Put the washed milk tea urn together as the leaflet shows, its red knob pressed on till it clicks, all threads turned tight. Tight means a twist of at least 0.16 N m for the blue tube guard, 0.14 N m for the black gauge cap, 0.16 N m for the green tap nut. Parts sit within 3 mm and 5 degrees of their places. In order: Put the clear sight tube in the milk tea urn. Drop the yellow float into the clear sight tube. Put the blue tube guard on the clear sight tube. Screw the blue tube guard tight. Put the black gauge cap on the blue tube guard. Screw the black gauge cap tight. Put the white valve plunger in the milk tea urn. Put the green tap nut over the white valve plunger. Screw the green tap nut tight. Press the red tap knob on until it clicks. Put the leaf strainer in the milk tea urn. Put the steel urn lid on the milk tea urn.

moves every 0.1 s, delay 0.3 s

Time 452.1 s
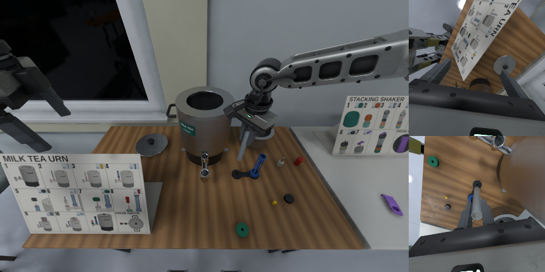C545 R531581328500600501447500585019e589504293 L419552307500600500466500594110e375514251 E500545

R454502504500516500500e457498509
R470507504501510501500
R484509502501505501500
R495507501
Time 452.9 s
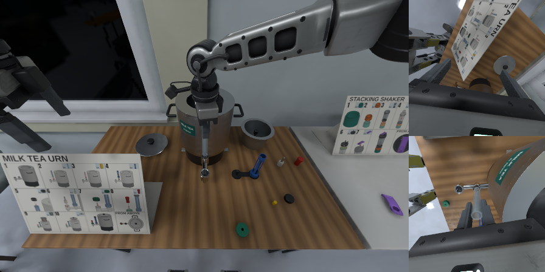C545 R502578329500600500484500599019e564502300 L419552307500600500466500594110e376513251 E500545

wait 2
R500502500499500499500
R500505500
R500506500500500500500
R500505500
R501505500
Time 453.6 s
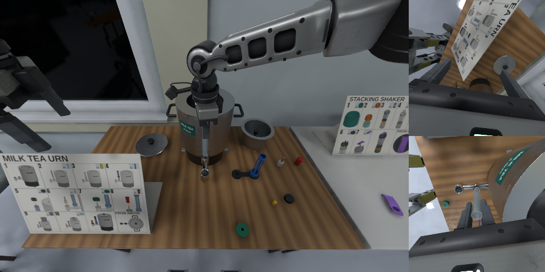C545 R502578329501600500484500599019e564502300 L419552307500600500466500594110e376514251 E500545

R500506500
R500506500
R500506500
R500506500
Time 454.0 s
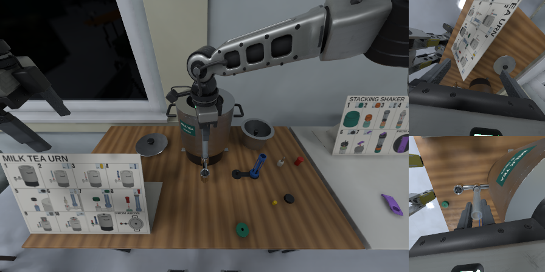C545 R502581329501600500484500599019e564504300 L419552307500600500466500594110e376514251 E500545

R500505500
R500505500
hold
hold
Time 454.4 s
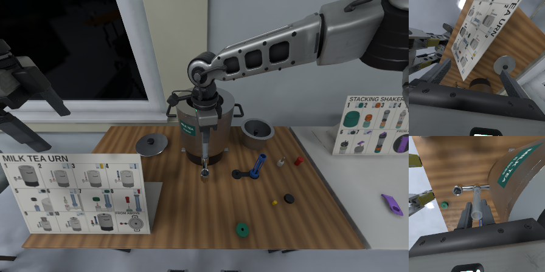C545 R502584329501600500484501599019e564505301 L419552307500600500466500594110e376514251 E500545

R500501500
hold
R500501500500500500513
hold
hold
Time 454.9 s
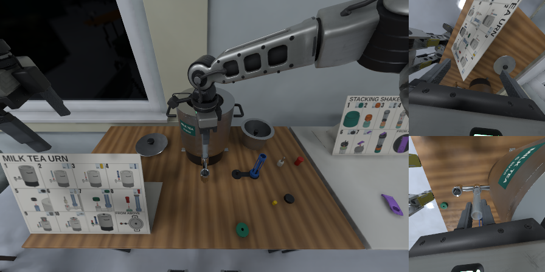C545 R502585329501600500484500599019e564506301 L419552307500600500466500594110e376514251 E500545

hold
R500498500
R500488500
R501476500
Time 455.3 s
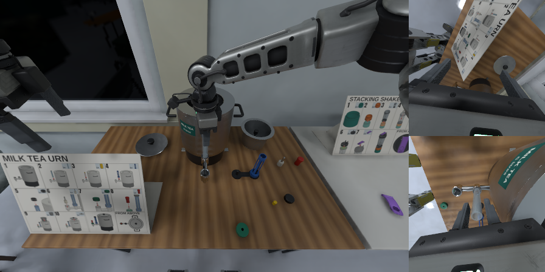C545 R502585329501600500484501599032e564506301 L419552307500600500466500594110e376513251 E500545

R511469495500497501500
R525469488499494502500
R542481482499491504500e550488482
R554497476498488506500
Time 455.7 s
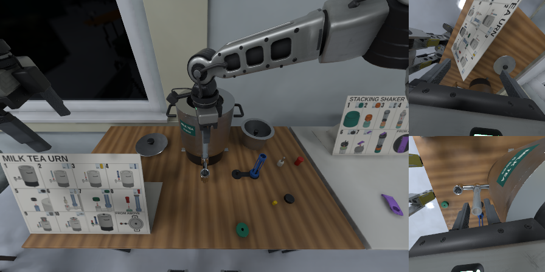C545 R502580329501600500484500599032e564503300 L419552307500600500466500594110e376514251 E500545

R558512474498486506500
R557523475497486506500
R554531476497486505500e554525471
R551537477497486505500e547527469
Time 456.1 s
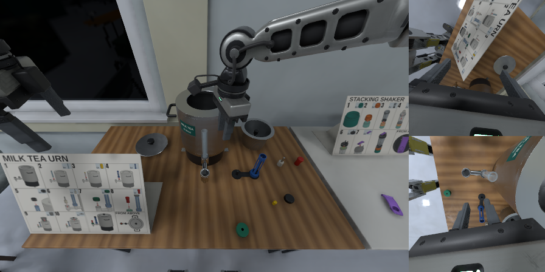C545 R522572320493600498468500595032e592501290 L419552307500600500466500594110e376514251 E500545

R548542479496486505500e539530470
R545546481496486505500e533533471
R541549482496486505500e526537474
R538551483496486505500
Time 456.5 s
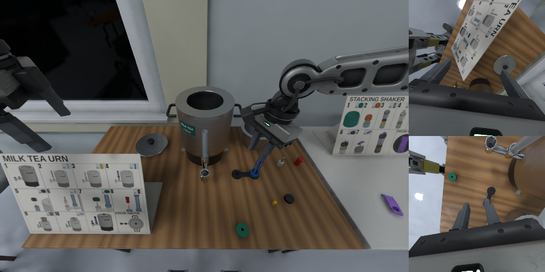C545 R545587310486599492449499586032e614513276 L419552307500600500466500594110e376514251 E500545

R534555485495486504500e512530486
R529557487495486504500e505528495
R522554490496488504500
R514547494497490503500
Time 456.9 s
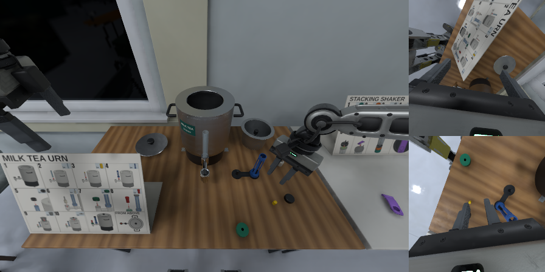C545 R562608302481596482432500573032e622528267 L419552307500600500466500594110e376513251 E500545

R507535497498493501500
R502524498
R500512500501499500500
hold
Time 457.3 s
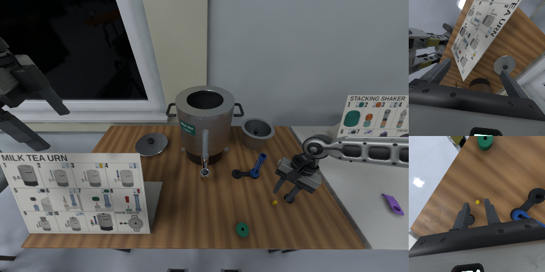C545 R570628298479594474421500562032e621535269 L419551307500600500466500594110e376513251 E500545

R500500500500500500500
hold
hold
R500506501
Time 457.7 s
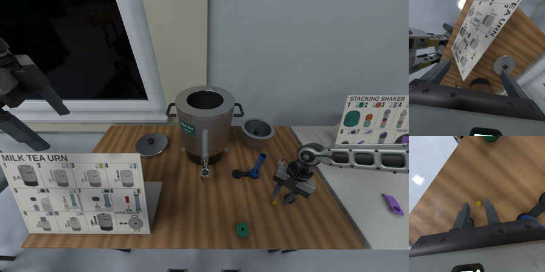C545 R571635298480594473419500559032e620538271 L419552307500600500466500594110e376513251 E500545

R500512502
R500514502
R500514501
R500511500
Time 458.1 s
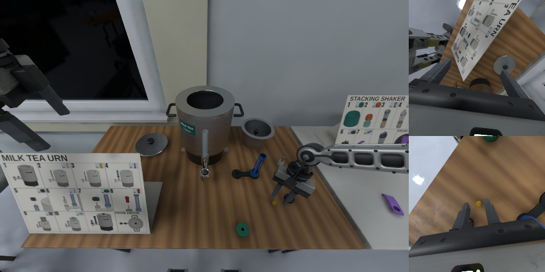C545 R571637298480594472420500559032e619539272 L419552307500600500466500594110e376513251 E500545

R500508500
R500505501
hold
R500501500
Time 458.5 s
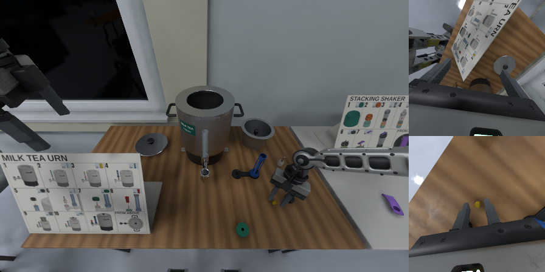C545 R571642298480594472420500559032e617542274 L419552307500600500466500594110e376513251 E500545

R500501500500501500468
hold
hold
hold
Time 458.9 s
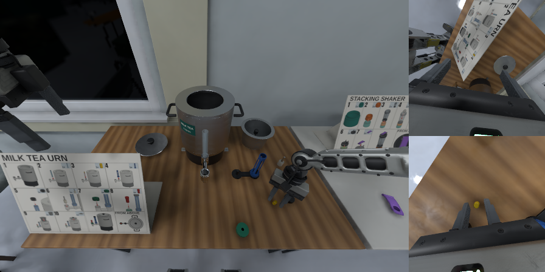C545 R571643298480594473420500560032e617542274 L419552307500600500466500594110e376513251 E500545

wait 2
R500486500
R500471500
R498457501e510479488
R496447502e510475487
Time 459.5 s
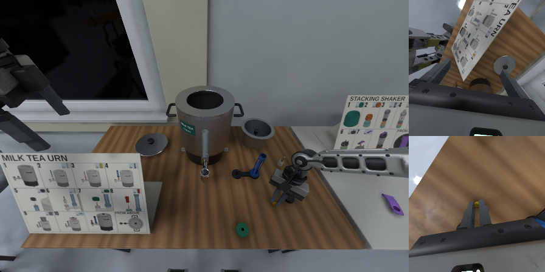C545 R571642298480594473420500560011e618541273 L419552307500600500466500594110e376513251 E500545

R491439506
R486436508
R480436511499501500500
R474438514
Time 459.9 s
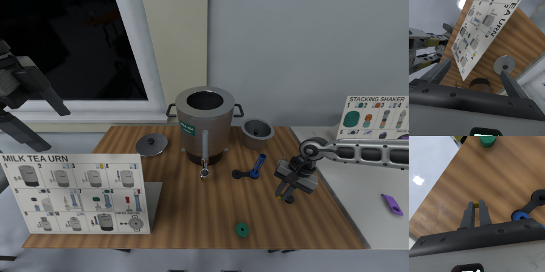C545 R570623299479594473420500560011e622532267 L419552307500600500466500594110e376514251 E500545

R467441517500501500500e486475519
R461446519
R455452521499501500500
R450459523499501501500
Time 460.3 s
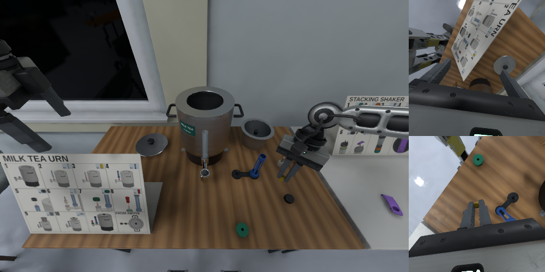C545 R560595305479594474421500561011e619523271 L419552307500600500466500594110e376514251 E500545

R445467525500502501500
R441473525e453482535
R438480524e448485533
R438486523501501500500e446492529
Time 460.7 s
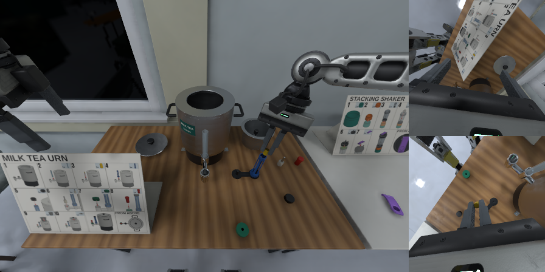C545 R540575314479594473422500562011e605514286 L419552307500600500466500594110e376513251 E500545

R444495520500502500500e449498523
R453500517
R469506512501501501500
R484510506
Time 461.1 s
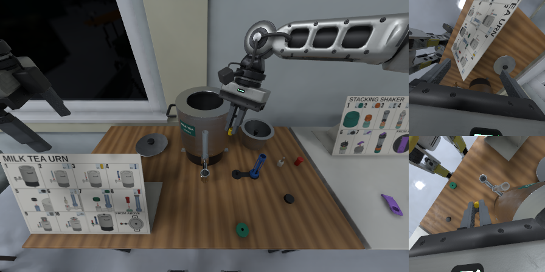C545 R514567324479594474423500564011e582510298 L419552307500600500466500594110e376514251 E500545

R495507503
R499503501
hold
hold
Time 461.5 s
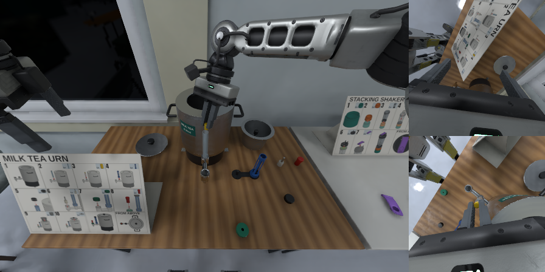C545 R502570328478594474424500565011e573512302 L419552307500600500466500594110e376514251 E500545

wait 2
R500501500499500500500
R500502500
R500504500
R500506500
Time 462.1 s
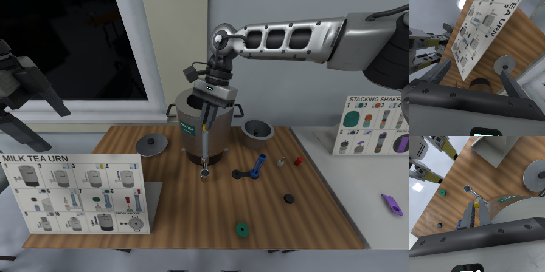C545 R502570329478594474424499565011e573512302 L419552307500600500466500594110e376514251 E500545

R500506500
R500506500
R500506500
R500504500
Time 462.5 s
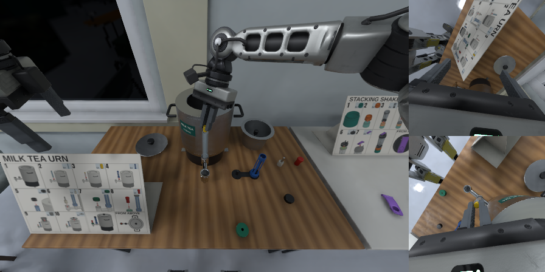C545 R502572329478594474424500565011e573513302 L419552307500600500466500594110e376514251 E500545

hold
hold
R500500500500500500513
hold
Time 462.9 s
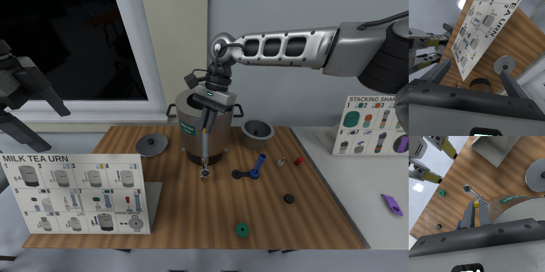C545 R502574329478594474424500565011e573514302 L419552307500600500466500594110e376514251 E500545

hold
hold
R502498499
R508490497501499499500
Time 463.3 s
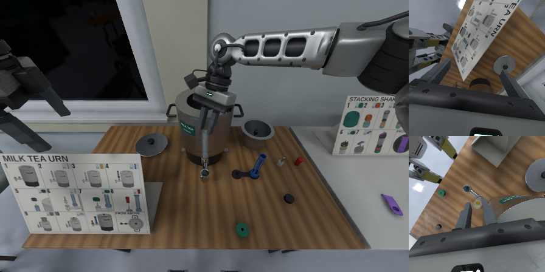C545 R502574329478594474424500565024e573514302 L419552307500600500466500594110e376514251 E500545

R518483494503497498522
R536483492505495497500
R552490493506494495500e539486481
R563502497507493494500e543492478
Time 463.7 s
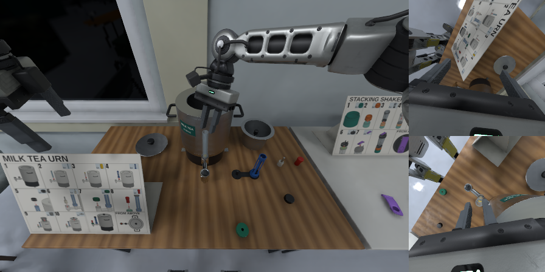C545 R506570327480595475422500563046e577512301 L419552307500600500466500594110e376514251 E500545

R566514501507492494500e543502477
R564527504507492495500e539510479
R559536507508492495500
R552545509509493494500
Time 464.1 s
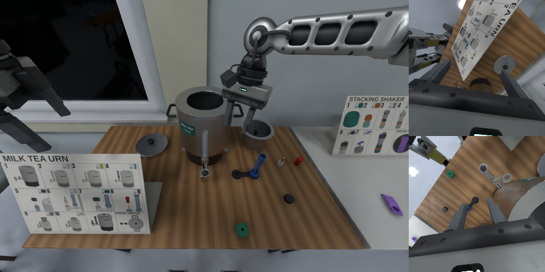C545 R531570326489598484416499555046e595509292 L419552307500600500466500594110e376514251 E500545

R543550510508493495500
R531549508506494496500
R520544505505496497500
R509533503e500510502
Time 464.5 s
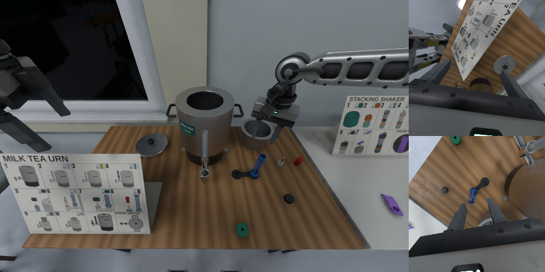C545 R552586329496600494411500546046e605514286 L419552307500600500466500594110e376514251 E500545

R503522501
R500511500
hold
hold
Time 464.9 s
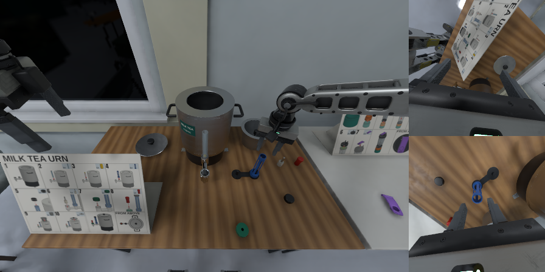C545 R559604331500600499409500542046e608523285 L419552307500600500466500594110e376514251 E500545

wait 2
R500508501501499500500
R500517501
R500521501
R500520501
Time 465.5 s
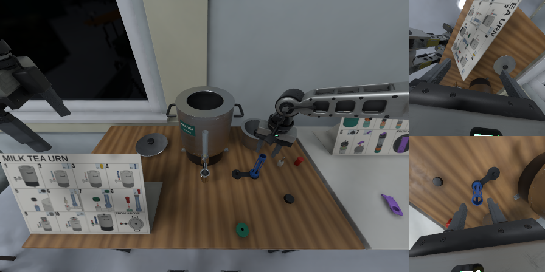C545 R559605331500600500409500542046e608523285 L419552307500600500466500594110e376514251 E500545

R500516500
R500512500
R500507500
R500504500
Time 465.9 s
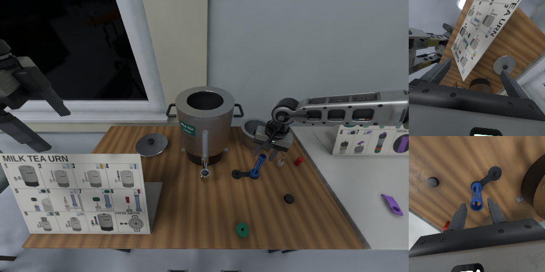C545 R559614331500600500409500541046e607528287 L419552307500600500466500594110e376514251 E500545

hold
hold
R500500500500500500468
hold
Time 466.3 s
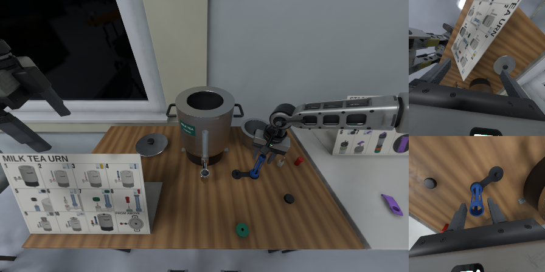C545 R559617331500600500409500541046e606529287 L419552307500600500466500594110e376514251 E500545

hold
hold
hold
hold
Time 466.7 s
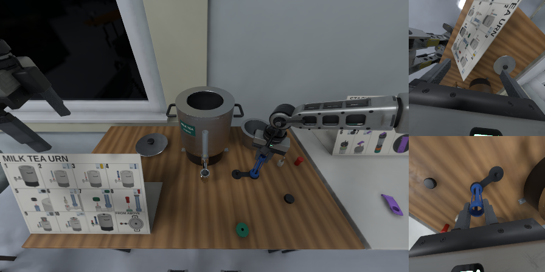C545 R559617331500600500409500541027e606529287 L419552307500600500466500594110e376514251 E500545

R500487500
R500474500
R500459500
R499449500e506477491
R498441500500497500500e504474491
R495438500500494500500e502474491
